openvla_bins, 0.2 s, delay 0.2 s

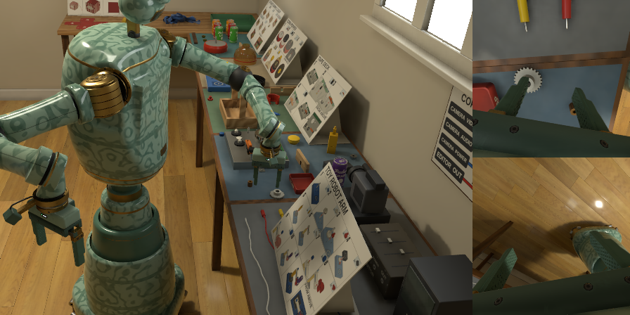R -389 202 1083, -5 86 50, -85 -30 43, 110. L 106 87 1715, -5 86 50, -99 -12 10, 66. Base. Camera 982, 6 -87 -50

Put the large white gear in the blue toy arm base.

128 128 128 128 128 128 255 136 135 135 128 130 129 153 128 128 128
